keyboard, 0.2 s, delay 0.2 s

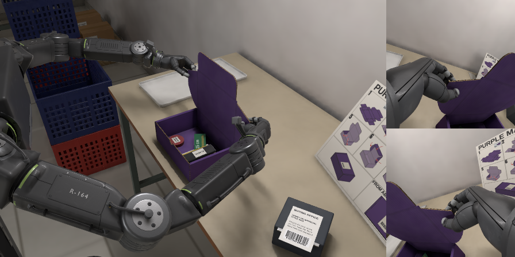R 135 603 817, -35 34 87, 93 -2 38, 14, tips 13 26 104, 18 51 105, 4 54 105, -11 54 102, -23 56 92. L -30 604 1116, 56 34 -76, -81 2 -58, 13, tips 13 -28 104, 18 -52 105, 3 -55 105, -10 -54 102, -23 -56 92. Base. Camera 802, -2 60 80, 100 3 0

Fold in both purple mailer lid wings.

-
